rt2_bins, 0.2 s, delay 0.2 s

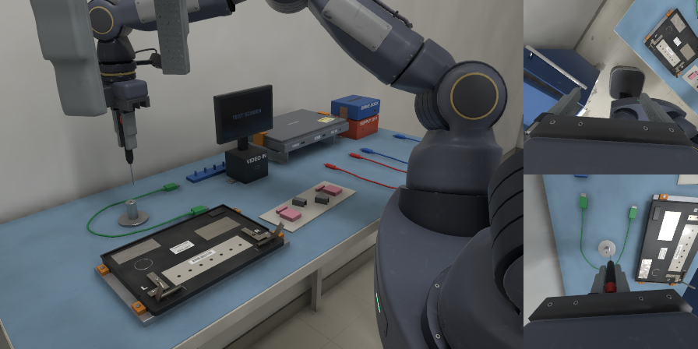R 651 -180 179, 2 0 -100, -89 45 -2, 15. L 366 255 391, 0 0 -100, 0 -100 0, 110. Base. Camera 230 501 435, 20 -89 -40, -98 -21 -2

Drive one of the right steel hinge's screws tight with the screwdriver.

0 92 134 128 126 128 215 255 128 128 128 128 128 128 0 128 128 128
